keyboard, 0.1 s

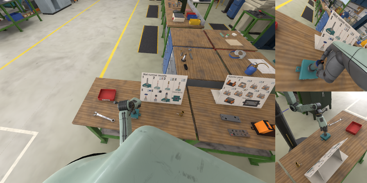R -30 804 447, 0 100 -1, 54 1 84, 5, tips 22 38 128, 24 71 130, 8 53 78, -13 49 70. Base. Head -62 52. Camera 926, 0 79 62, 100 0 0

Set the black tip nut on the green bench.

> a1 w1 q7 x5
